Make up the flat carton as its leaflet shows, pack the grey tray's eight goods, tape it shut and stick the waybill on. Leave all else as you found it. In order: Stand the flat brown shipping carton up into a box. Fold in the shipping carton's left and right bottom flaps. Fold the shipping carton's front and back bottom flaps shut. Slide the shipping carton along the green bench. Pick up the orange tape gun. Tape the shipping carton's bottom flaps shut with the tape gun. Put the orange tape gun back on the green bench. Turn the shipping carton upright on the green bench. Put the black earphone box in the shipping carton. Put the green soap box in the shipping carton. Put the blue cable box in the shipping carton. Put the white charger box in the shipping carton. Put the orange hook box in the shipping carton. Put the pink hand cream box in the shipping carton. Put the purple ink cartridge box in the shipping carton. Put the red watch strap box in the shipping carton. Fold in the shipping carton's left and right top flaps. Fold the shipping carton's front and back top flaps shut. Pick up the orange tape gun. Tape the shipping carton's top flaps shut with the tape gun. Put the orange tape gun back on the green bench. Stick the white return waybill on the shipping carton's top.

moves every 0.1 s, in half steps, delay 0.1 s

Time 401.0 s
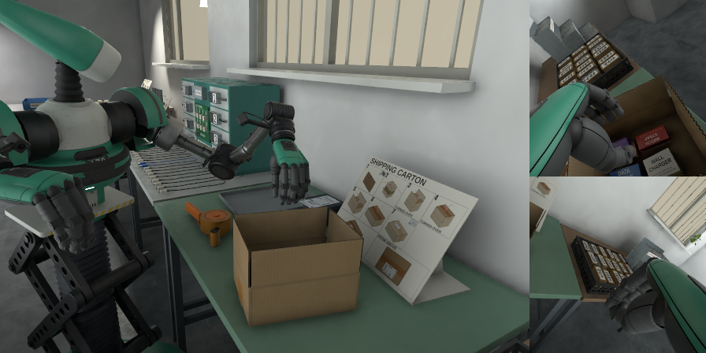C518 R434561366542591495590458489000t513543623i522550625m503550625r487551622l473553609e307532375 L510575452493598484465512593043t515482624i521424626m504424625r487424622l472422610e468581537

L479472603481478480500
L478466599481478480500
L479458592479478478500
L483466569485484484500
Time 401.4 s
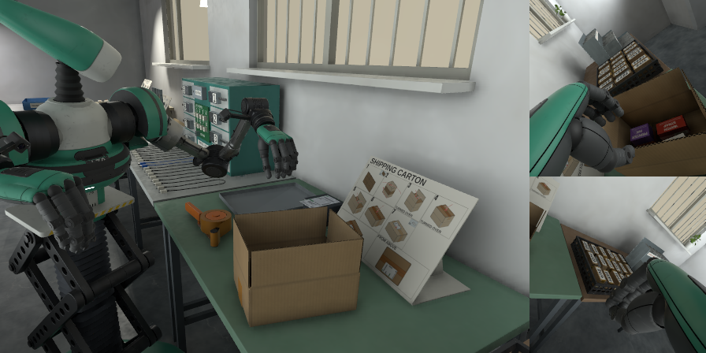C518 R434561366542591495590458489000t513543623i522550625m503550625r487551622l473553609e307532375 L506568473513594469454533582043t515482624i521424626m504424625r487424622l472422610e456587560

L492484533494492492500
hold
hold
hold
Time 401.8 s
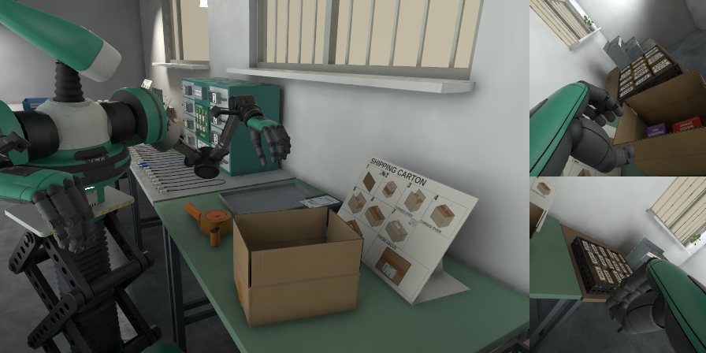C518 R434561366542591495590458489000t513543623i522550625m503550625r487551622l473553609e307532375 L504563482524590464451543576043t515482624i521424626m504424625r487424622l472422610e449590566

hold
R499496501 L499498501
R499486501e500494500 L499488501e500484506
R499470501e499484499 L499470501e498460514
